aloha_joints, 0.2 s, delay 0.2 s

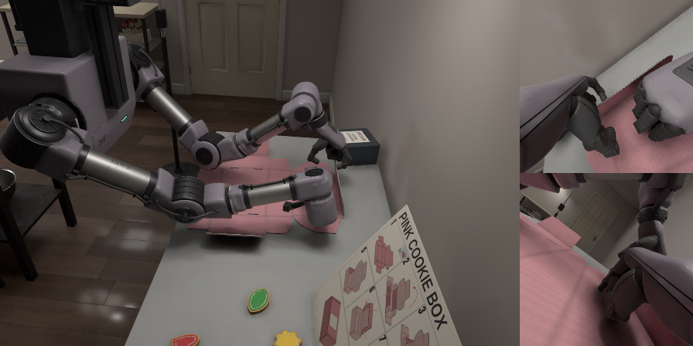R joints 49 -17 54 64 -89 -76, 594 122 812, -6 62 -78, -7 78 62, 0, tips 21 44 80, 20 48 125, 5 44 74, -11 40 66, -27 37 59. L joints 45 -15 83 -17 -99 6, 639 175 861, -12 -1 -99, -99 -9 12, 32, tips 15 -16 108, 24 -81 111, 5 -44 74, -11 -40 66, -27 -38 59. Torso joints 366. Base. Camera 592 -849 1506, -12 82 -56, 99 16 2
[0.787, -0.255, 1.450, -0.296, -1.720, 0.103, 0.33, 0.015, -0.016, 0.108, 0.024, -0.081, 0.111, 0.005, -0.044, 0.074, -0.011, -0.040, 0.066, -0.027, -0.038, 0.059, 0.849, -0.289, 0.943, 1.113, -1.554, -1.321, 0.00, 0.021, 0.044, 0.080, 0.020, 0.048, 0.125, 0.005, 0.044, 0.074, -0.011, 0.040, 0.066, -0.027, 0.037, 0.059, 0.366, 0.000, 0.000, 0.000]

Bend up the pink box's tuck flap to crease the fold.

[0.842, -0.258, 1.461, -0.297, -1.786, 0.098, 0.30, 0.015, -0.015, 0.108, 0.023, -0.075, 0.110, 0.005, -0.044, 0.074, -0.011, -0.040, 0.066, -0.027, -0.038, 0.059, 0.839, -0.287, 0.943, 1.101, -1.555, -1.331, 0.00, 0.021, 0.044, 0.080, 0.020, 0.030, 0.116, 0.005, 0.043, 0.075, -0.011, 0.040, 0.066, -0.027, 0.038, 0.059, 0.365, 0.000, 0.000, 0.000]
